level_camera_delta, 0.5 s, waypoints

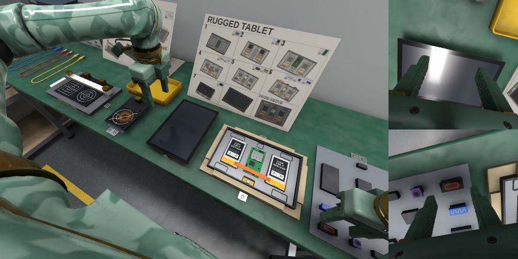R 322 403 43, 0 100 1, -88 0 48, 48. L -113 328 382, 0 100 0, 48 0 88, 66. Base. Camera 1263, 0 80 60, 100 0 0

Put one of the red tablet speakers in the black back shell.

R499530495 L500500500 B500500500
